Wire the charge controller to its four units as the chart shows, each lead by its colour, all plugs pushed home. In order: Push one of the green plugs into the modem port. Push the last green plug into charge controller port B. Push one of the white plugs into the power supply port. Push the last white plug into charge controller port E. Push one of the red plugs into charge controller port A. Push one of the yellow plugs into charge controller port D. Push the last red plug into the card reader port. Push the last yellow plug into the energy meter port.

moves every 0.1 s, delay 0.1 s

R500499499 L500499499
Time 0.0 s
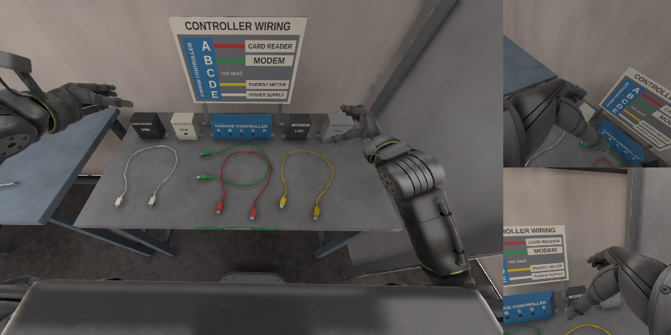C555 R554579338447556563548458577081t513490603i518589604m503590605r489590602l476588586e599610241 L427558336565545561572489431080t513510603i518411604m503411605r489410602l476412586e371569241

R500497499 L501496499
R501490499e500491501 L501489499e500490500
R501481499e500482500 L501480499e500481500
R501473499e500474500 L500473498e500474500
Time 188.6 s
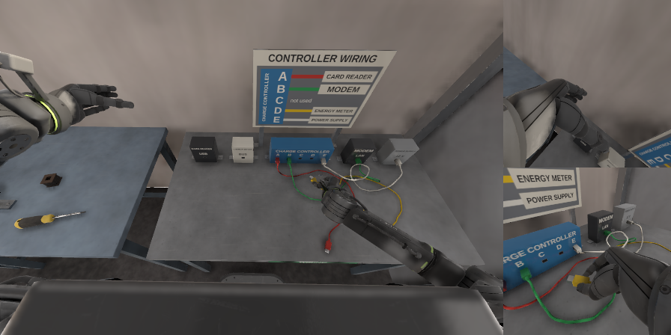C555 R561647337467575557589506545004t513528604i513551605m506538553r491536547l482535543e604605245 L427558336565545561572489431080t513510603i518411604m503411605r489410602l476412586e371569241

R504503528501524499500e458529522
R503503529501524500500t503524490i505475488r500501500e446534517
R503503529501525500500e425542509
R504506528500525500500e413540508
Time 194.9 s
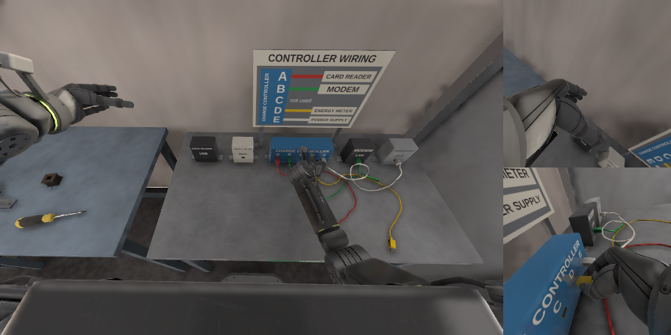C555 R564654366501557582599511491002t508530603i513553606m506538553r491536547l482535543e558623259 L427558337566544561572489431080t513510603i518411604m503411605r489410602l476412586e371569243

R497502506519499500500
hold
hold
hold
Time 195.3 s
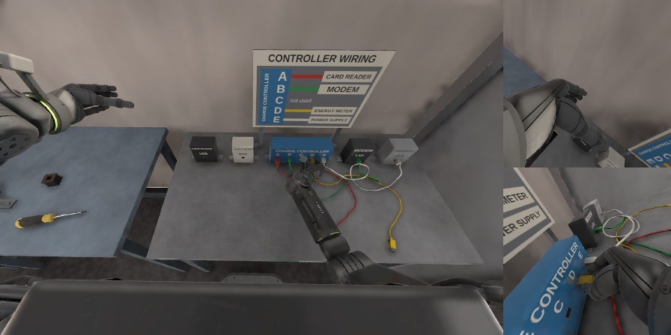C555 R564654366501540591599512494001t507532602i512554606m506538553r491536547l482535543e558624257 L427558337565545561572489431080t513510603i518411604m503411605r489410602l476412586e371569242

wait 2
R499499507
R499498508
R499498510
R499498511
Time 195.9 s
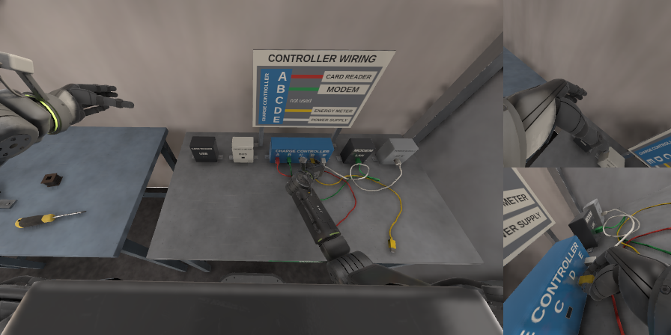C555 R564654366501540592599512494001t506533602i512555606m506538553r491536547l482535543e558624257 L427558337565545561572489431080t513510603i518411604m503411605r489410602l476412586e371569242

hold
hold
hold
R499498508
R499498509
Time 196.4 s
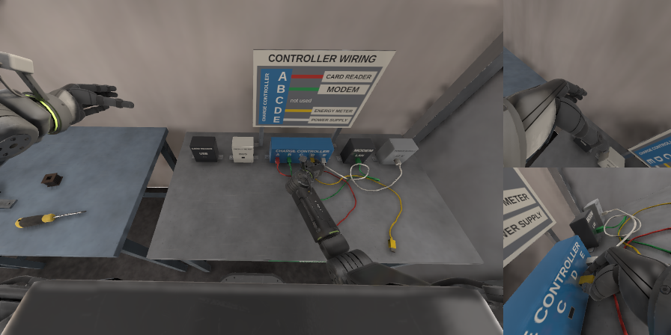C555 R564654367501540592599512493001t506533602i512555606m506538553r491536547l482535543e558623258 L427558337566544561572489431080t513510603i518411604m503411605r489410602l476412586e371569243

hold
R499498510
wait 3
R500498507t510524489i506467484m500500499
R501498505t509518493i505472489l500500499
R502498502t509514495i504476491
R503497499t508512497i503479493
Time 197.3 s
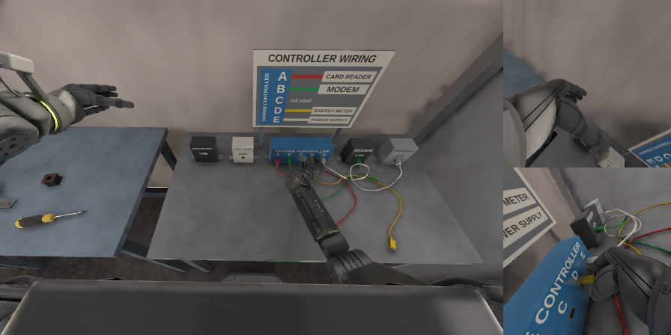C555 R564654367501540592599512494002t505532602i513554606m506538552r491536547l481535543e558623258 L427558337566545561572489431080t513510603i518411604m503411605r489410602l476412586e371569242

R502497498t508510497i502482494
R502497497t508509498i500484495
Rt508509498i503486496
Rt507509498i502487496
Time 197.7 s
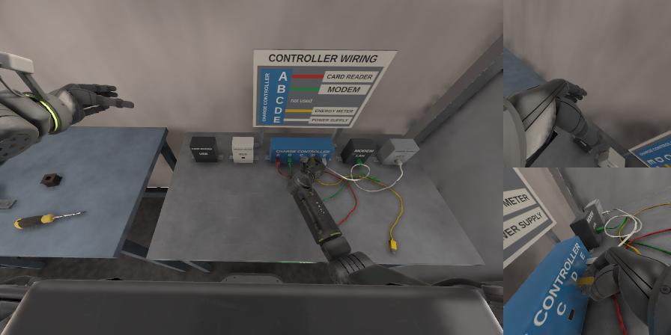C555 R565653366500540592599512494004t507529603i513553606m506538552r491536547l481535542e559624255 L427558337566545561572489431080t513510603i518411604m503411605r489410602l476412586e371569241

Rt506509498
Rt506509498i501488496
Rm500500501
Rt506509498l501500501
R500497498t505507498i501490497r500499501l500500501
R501495497t505500500i501497499m500500503r500498503l501499503
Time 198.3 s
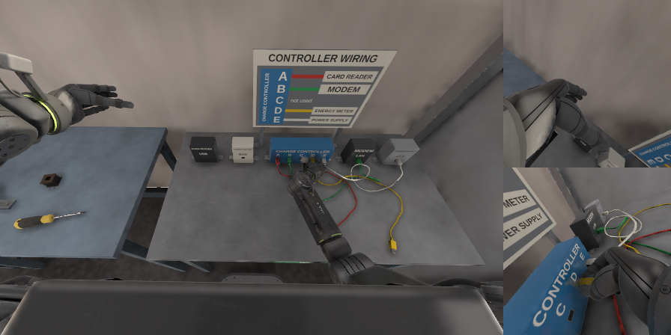C555 R565653365500539592599512495005t509528604i513552606m506537553r491536547l482535543e559624255 L427558336566545561572489431080t513510603i518411604m503411605r489410602l476412586e371569241

R501489495t504493500i500505499m500499507r500498506l501498505
R500482491t501488501i500511500m500499506r500498507l501498506
R501472487500497500500
R501463482499492499500m500500502e520502479
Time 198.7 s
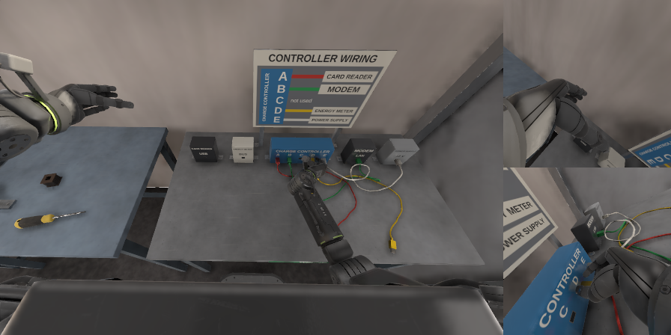C555 R565648363500539592599512495015t513520604i513559605m506536559r491534554l482533549e560624252 L427558336566545561572489431080t513510603i518411604m503411605r489410602l476412586e372569241

R501457480498486497500m499500503r500500501l500500501e531500476
R500455480498481496500l500500501e540496477
R499455483498478495500e545491481
R499455485498476495500m500500501
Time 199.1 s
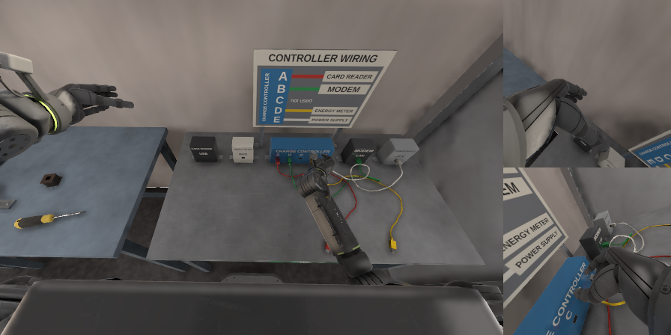C555 R564634358485542590599509513018t513518605i513561605m505536562r491534555l482532550e571624245 L427558336566545561572489431080t513510603i518411604m503411605r489410602l476412586e371569241

R498455486498476495500i499500500
R498455486498476495500
R497455486497476495500e555472498
R497455486497475495500
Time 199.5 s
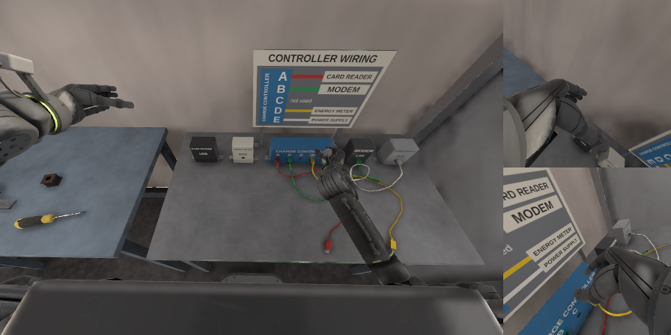C555 R563620353465546582592504538018t513518605i512561605m505536562r491534555l482532550e587617242 L427558336566545561572489431080t513510603i518411604m503411605r489410602l476412586e371569241

R497455487497475495500
R497455487497475495500
R497458488497477496500
R498465489498481497500
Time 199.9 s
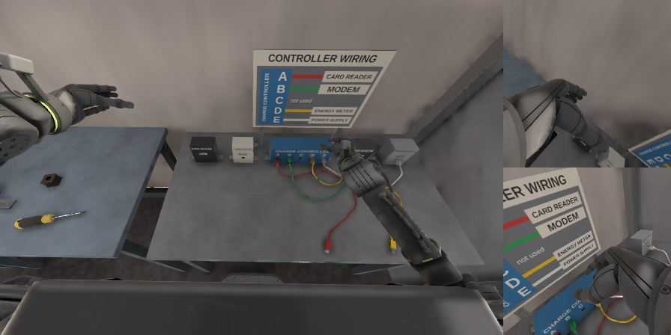C555 R560606349447551568579501561018t513518605i512561605m505536562r491534555l482532550e604605243 L427558336566545561572489431080t513510603i518411604m503411605r489410602l476412586e371569241

R499474492499487498500
hold
hold
hold
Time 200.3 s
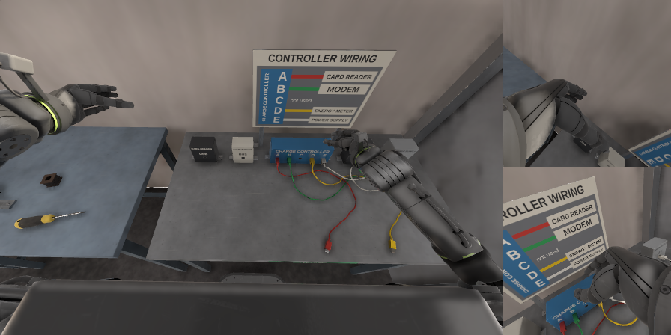C555 R560600347441553561572500570018t513518605i512561605m505536562r491534555l482532550e610598244 L427558336566545561572489431080t513510603i518411604m503411605r489410602l476412586e371569241

R500499499500499500500
hold
hold
hold
B500499500
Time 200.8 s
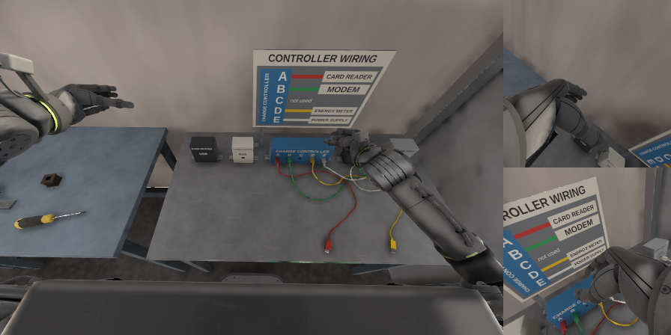C555 R560600347440553560571500570018t513518605i512561605m505536562r491534555l482532550e611597243 L427558336565545561572489431080t513510603i518411604m503411605r489410602l476412586e371569241

B502492500
B505479500
R504500500 B508465501
B511454501
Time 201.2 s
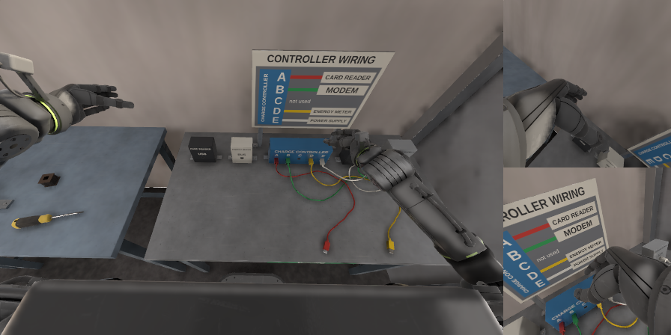C555 R561599347441553560571500570018t513518605i512561605m505536562r491534555l482532550e616597244 L428559337566544561572488431080t513510603i518411604m503411605r489410602l476412586e376568243

B513446500
B513443500
B513445501
B511452501
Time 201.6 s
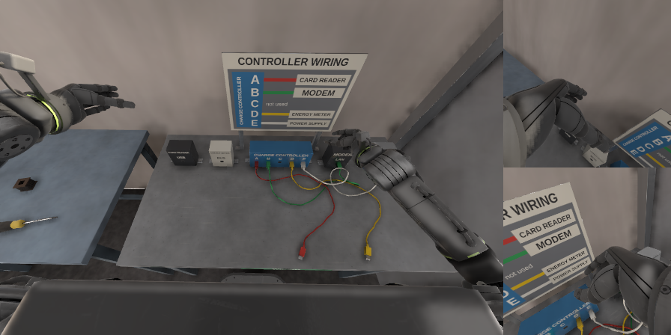C555 R560600347440553560571501570018t513518605i512561605m505536562r491534555l482532550e613597244 L427558336565545561572489431080t513510603i518411604m503411605r489410602l476412586e373569242

B509463500
B505476500
B502490500
hold
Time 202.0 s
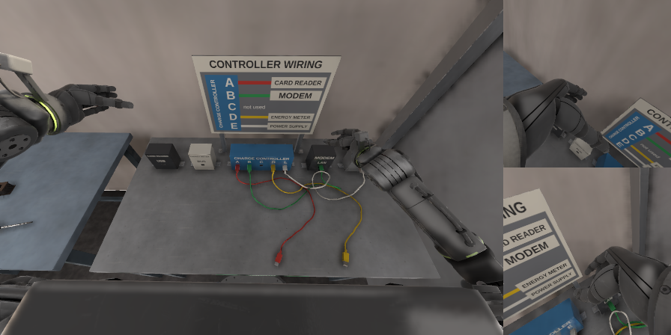C555 R559600346440553560571501570018t513518605i512561605m505536562r491534555l482532550e609597243 L426558336565545561572489431080t513510603i518411604m503411605r489410602l476412586e369570240

hold
hold
R503501500
hold
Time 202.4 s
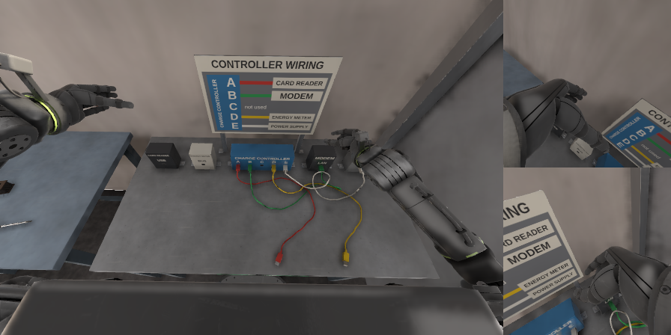C555 R560599347440553560571500570018t513518605i512561605m505536562r491534555l482532550e612597244 L427558337566544561572489431080t513510603i518411604m503411605r489410602l476412586e372569242

hold
hold
hold
hold
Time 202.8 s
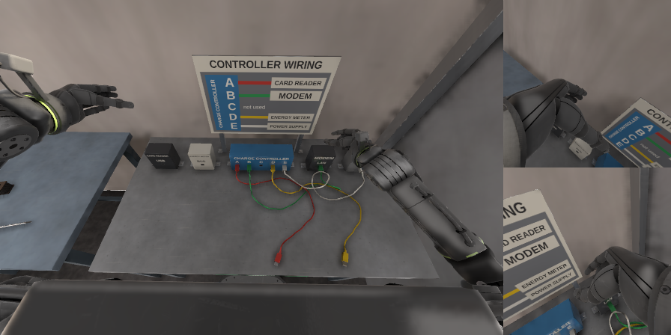C555 R560600347440553560571500570018t513518605i512561605m505536562r491534555l482532550e611597243 L427558336565545561572489431080t513510603i518411604m503411605r489410602l476412586e371569241

Li499500500m500506500r500501500
Li498500500m500528495r500517501l501507503
Li496500500m501547477r501544490l503531505
Li496500500m502545463r502554465l506551489
